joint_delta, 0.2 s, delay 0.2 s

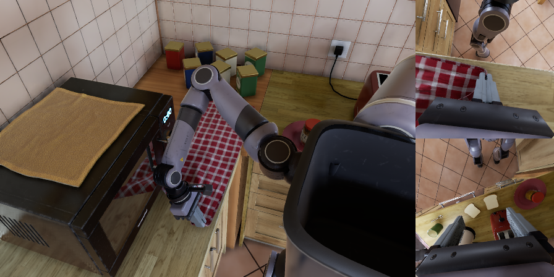R joints 154 20 -121 83 -32 98 -130, 374 -124 401, 0 0 -100, 0 100 0, 94. L joints 115 55 97 128 -112 -64 -74, -49 425 27, 5 -41 -91, -99 -10 0, 3. Torso joints 421. Camera -461 181 844, 64 33 -69, 44 -90 -2

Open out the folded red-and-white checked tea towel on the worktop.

L500500500500500500500523
